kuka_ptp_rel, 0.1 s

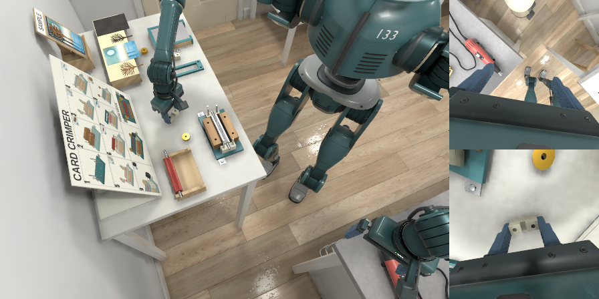R joints 96 69 -120 97 -91 65 -68, 429 -400 20, 1 0 -100, 99 10 1, 50. L joints 98 53 -91 91 -85 95 -142, 498 299 202, 0 0 -100, 0 -100 0, 110. Torso joints 426. Base. Camera 761 78 832, -37 -27 -89, -61 79 1

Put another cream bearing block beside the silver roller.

R: PTP_REL {A1 1.10, A2 0.56, A3 0.58, A4 0.86, A5 0.17, A6 1.58, A7 0.68}
R: GRIP(39.7)
L: PTP_REL {A1 0.01, A2 0.06, A3 0.01, A4 0.08, A5 0.00, A6 -0.01, A7 0.01}
